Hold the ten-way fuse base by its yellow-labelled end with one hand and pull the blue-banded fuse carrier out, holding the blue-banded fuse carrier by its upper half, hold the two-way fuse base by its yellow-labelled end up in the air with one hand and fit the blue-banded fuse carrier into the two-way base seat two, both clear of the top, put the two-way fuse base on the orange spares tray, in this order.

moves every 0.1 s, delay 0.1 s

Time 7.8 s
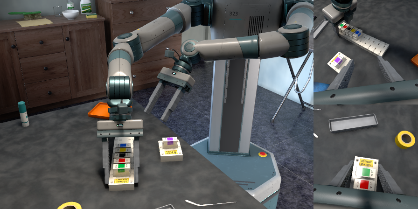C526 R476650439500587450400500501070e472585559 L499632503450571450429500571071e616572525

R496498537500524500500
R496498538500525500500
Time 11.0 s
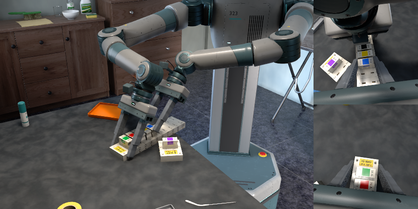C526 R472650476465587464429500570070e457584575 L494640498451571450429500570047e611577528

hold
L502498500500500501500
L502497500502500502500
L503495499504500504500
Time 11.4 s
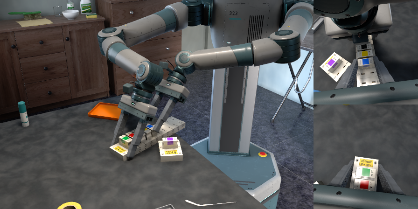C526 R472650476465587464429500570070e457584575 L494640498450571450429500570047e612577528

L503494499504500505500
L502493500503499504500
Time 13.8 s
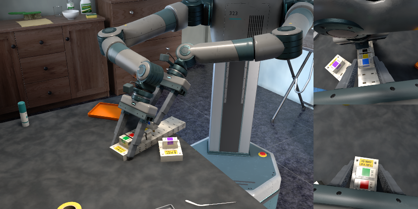C526 R472650476465586464429500570070e457584575 L496631500450570449429500570047e615571526

R502498472500485500500 L534450502498510504500
R502498465500481500500 L538450491496514506500
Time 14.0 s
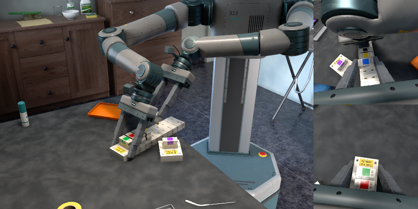C526 R473650473467587463425500566070e458584574 L501624502448569450430500572047e622566523

R503498460500478500500 L538454482495517508500
R504498458500476500500 L535460479494517509500
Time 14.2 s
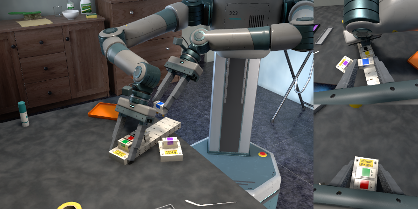C526 R473650467471587460419500558070e459584572 L506617500442567453436499577047e632563520

R504498458499475500500 L529467481494515508500
R505498459499474500500 L523474484495512507500
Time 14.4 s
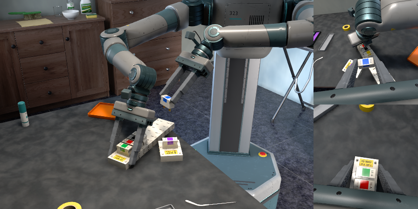C526 R473650461477587457412500547070e461584570 L512611497435562457444499583047e642562517

R505498460499474501500 L515482490
R506498461499474501500
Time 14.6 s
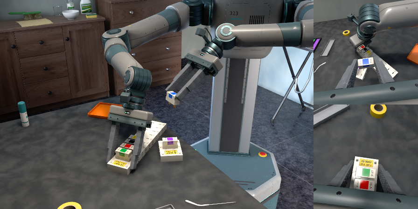C526 R474650454483587454406500534070e464584567 L515607494430559459449499586047e648561516

R507497463498475500500 L504495498499501501500
R507497465498475500500
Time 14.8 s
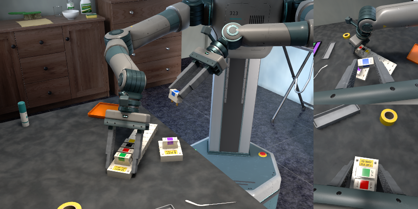C526 R475650448490587452402500520070e467584563 L516605493429557460451499587047e649561516

R506497468498477500500
R506497471498479500500
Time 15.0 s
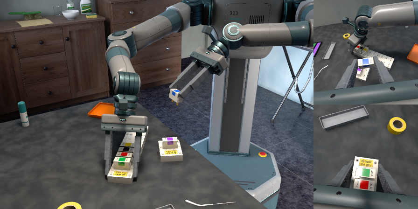C526 R476650442497587451400500506070e472584559 L516605493428557460451500587047e650561516

R505498477498482500500
R505498482498486500500 L501499502
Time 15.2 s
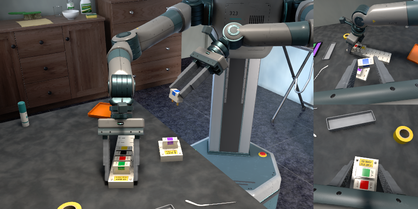C526 R476650438503587451400500495070e477584555 L517605493428557460451500587047e650561516

R504498489498490500500
hold
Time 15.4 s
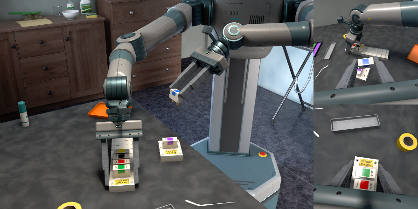C526 R477650435506587452401500488070e480584552 L517605493428557460451500587047e650561516

hold
hold
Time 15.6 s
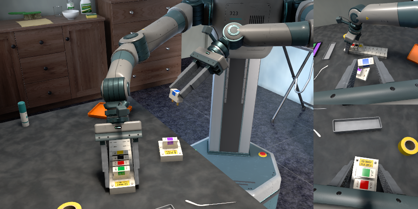C526 R477650434507587451401500485070e481584552 L516605493428557460451500587047e649561516

hold
hold
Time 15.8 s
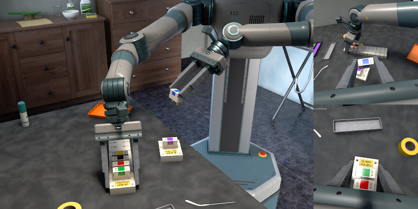C526 R477650434508587451401500485070e481584552 L516605493428557460451500587047e649561516

R501498502500500500500
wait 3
R501498502500500500528
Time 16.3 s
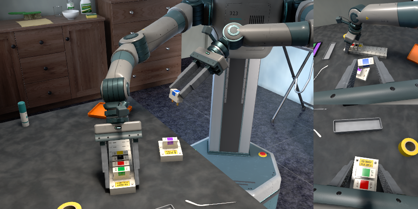C526 R477650434508587451401500485070e481584552 L517605493428557460451500587047e650561516

hold
hold
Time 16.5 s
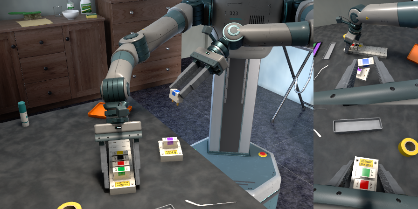C526 R477650434508587451401500485098e481584552 L516605493428557460451500587047e650561516

hold
R502498502
R502484501499500500500
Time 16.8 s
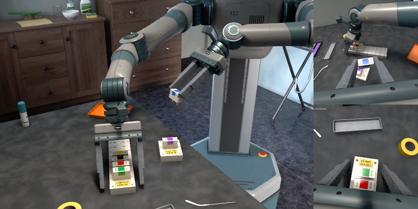C526 R477650434508587451401500485098e481584552 L516605493428557460451500587047e649561516

R502467502
R508450509504500501500
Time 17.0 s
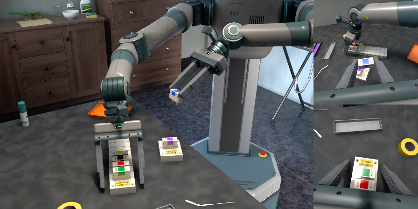C526 R477646434508587451401500485098e480583552 L516605493428557460451500587047e649561516

R518442520510500501500
R534452537520501502500
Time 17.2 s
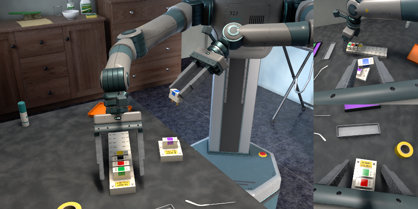C526 R479638435507588454401500485098e479578553 L516605493428557460451500587047e650561516

R548470554530502503500
R558486566537503504500
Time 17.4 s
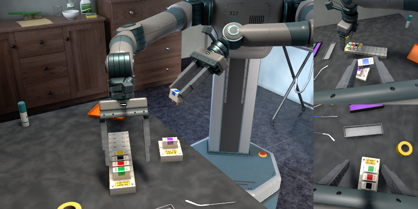C526 R485632442506594465401501486098e480572551 L517605493428557460451500587047e650561516

R563494572541503505500
R561497572540504505500
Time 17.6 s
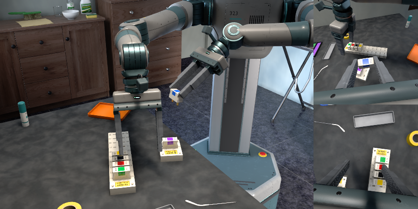C526 R495631453503599486401502488098e484569548 L517605493428557460451500587047e650561516

R558499567538503505500
R546506554530503504500
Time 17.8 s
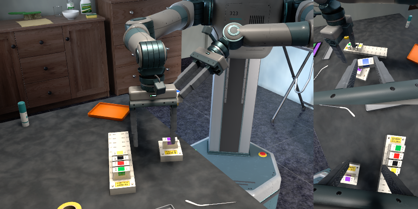C526 R504631464500600506401501490098e490568544 L517605493428557460451500587047e649561516

R533514539522502503500
R519515524513501502500
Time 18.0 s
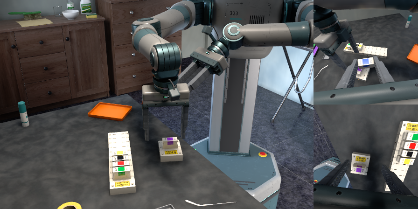C526 R510632471499598519400500491098e495569542 L517605493428557460451500587047e649561516

hold
hold
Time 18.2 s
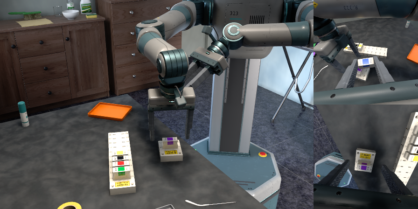C526 R512635473498597524400500492098e497570541 L516605493428557460451500587047e649561516

hold
R502500502501500500500
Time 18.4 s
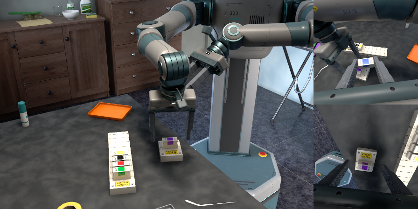C526 R512635473498597525400500492098e498570541 L516605493428557460451500587047e649561516

R502499502
hold
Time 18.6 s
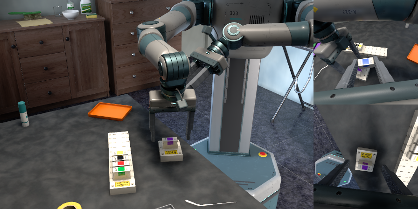C526 R512635473498597525400500492098e498570541 L516605493428557460451500587047e649561516

R501500502
R501509502
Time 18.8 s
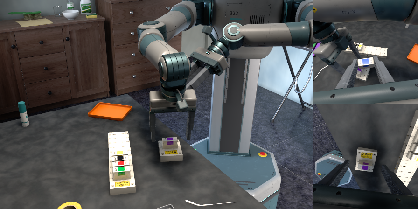C526 R512635473498597526400500492098e498570541 L517605493428557460451500587047e649561516

R501522502
R502531502
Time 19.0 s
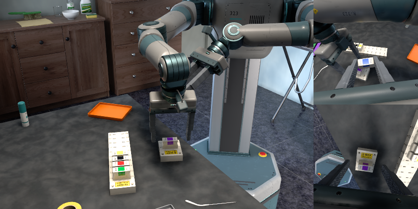C526 R512638474498597526400500492098e498572541 L517605493428557460451500587047e649561516

R502534501
R502530501
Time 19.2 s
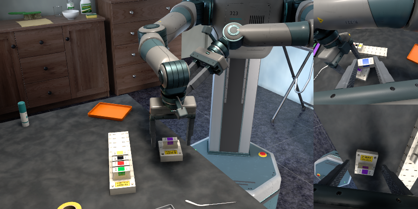C526 R512644474498597526400500492098e499575540 L516605493428557460451500587047e649561516

R501524501500500500500
R501516502
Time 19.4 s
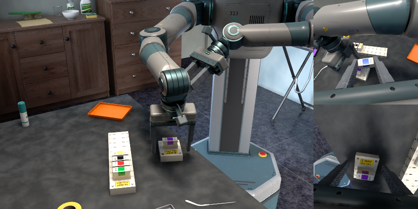C526 R512648473498597526400500492098e500577540 L516605493428557460451500587047e649561516

hold
hold
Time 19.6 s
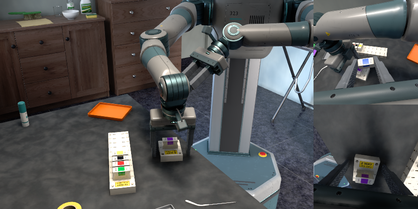C526 R512650473498596526400500492098e500578540 L516605493428557460451500587047e649561516

hold
hold
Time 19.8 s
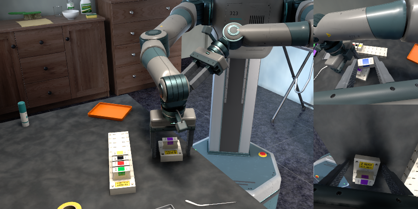C526 R512651473498596526400500492098e500578540 L516605493428557460451500587047e649561516

R501499502500500500460
R501499502500500500460
R501499502500500500460
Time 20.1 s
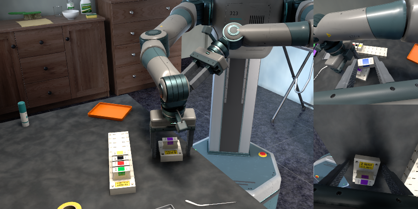C526 R512651474498596526400500492081e500578540 L516605493428557460451500587047e649561516

R502499501500500500490
R501499501500500500490
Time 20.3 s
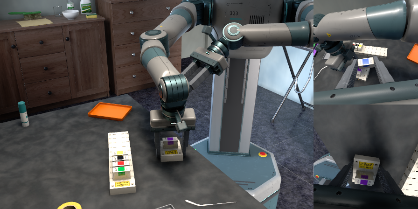C526 R512651474498596526400500492070e500579540 L516605493428557460451500587047e649561516

R501499501500500500490
hold
hold
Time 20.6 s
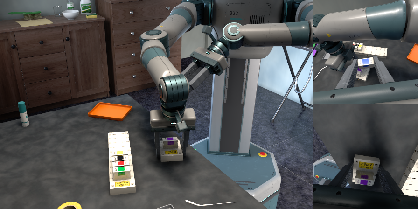C526 R512651473498596526400500492070e500579540 L517605493428557460451500587047e649561516

R501498502
R501486502
R500470503500502500500
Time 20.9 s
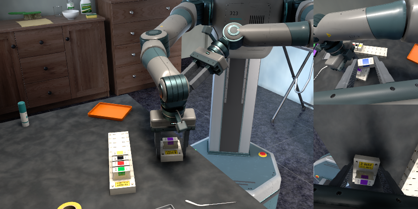C526 R512650473498596526400500492070e500578540 L516605493428557460451500587047e649561516

R494457511499511501500
R487453522498522501500
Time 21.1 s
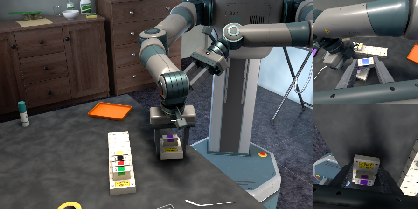C526 R512644474499597526400500495070e498575541 L516605493428557460451500587047e649561516

R479463534497534501500
R474474540497542500500
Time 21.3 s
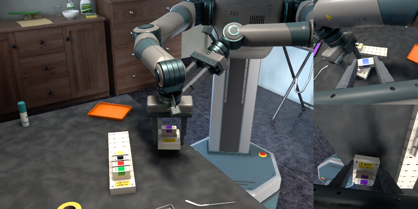C526 R509638478502597524401499510070e488573546 L517605493428557460451500587047e649561516

R471483544499547499500
R470488545500548499500 L501499501
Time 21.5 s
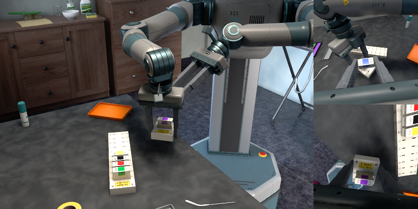C526 R504635484507598521406500534070e477573553 L516605493428557460451500587047e649561516

R472490543502546498500 L496503512501499497500
R475491540503543498500 L487507526503498494500
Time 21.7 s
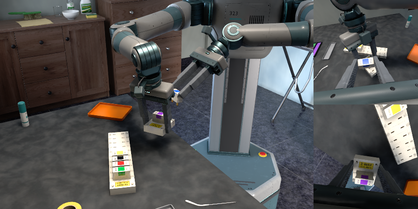C526 R499634491513598518418500557070e468574561 L516605494429558460451500587047e649561516

R479492535503536498500 L477513540505497490500
R483493528503529498500 L470518545506495488500
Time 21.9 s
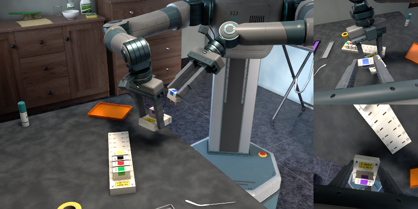C526 R496633497518597516432500574070e461574568 L513607499432562460450500586047e643559517

R488495519502520498500 L469521536505496489500
L472521520504497492500
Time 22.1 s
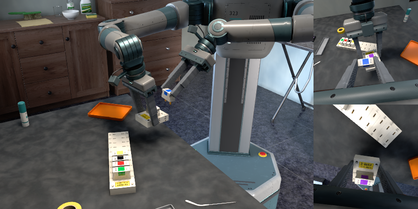C526 R493632500521597514443500582070e457575573 L507611506437567461447500585047e633558520

R499497505 L481516507
hold
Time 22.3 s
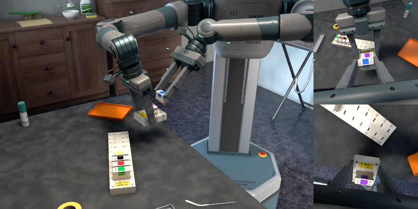C526 R492632501522597514446500584070e457575574 L503614508440570461446501584047e628558521

hold
hold
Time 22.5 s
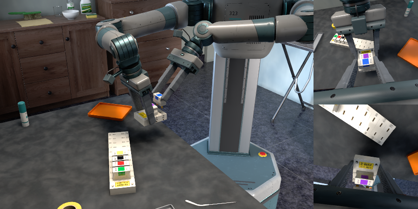C526 R493632501522597514446500584070e456575574 L502615507441571462446501584047e627559522

L500499502
hold
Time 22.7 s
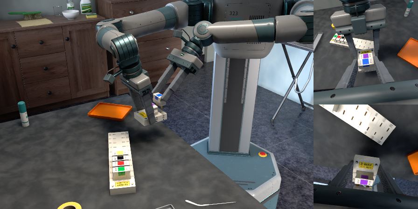C526 R492632502522597514446500584070e456575575 L502615507441571462446501584047e626559522

hold
hold
R502498500
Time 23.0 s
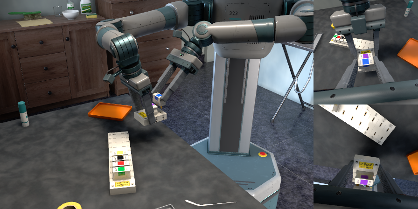C526 R492632502522597514446500584070e456575575 L502615507440571462446501584047e626559522

hold
hold
R501498500
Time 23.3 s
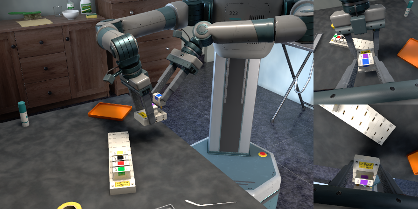C526 R493632501522597514446500584070e456575574 L502615507440571462446501584047e626559522

hold
hold
L499502500500500501500
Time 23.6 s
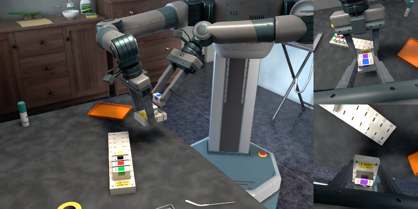C526 R493632501522597514446500584070e457575574 L502615507440571462446501584047e626559522

L498506498
L498508498
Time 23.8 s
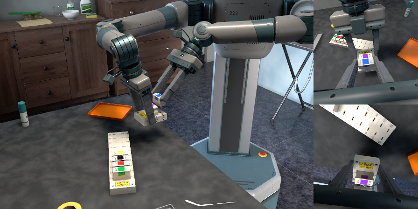C526 R493632501522597514446500584070e457575574 L502616507440570462446500584047e626560522

L499507499
L501506500
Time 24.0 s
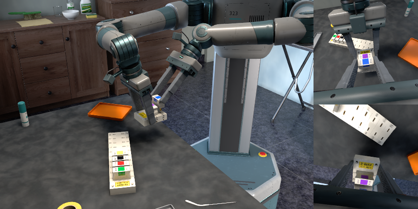C526 R493632501522597514446500584070e457575574 L501618507440570462446500584047e626561522

L501504501
hold
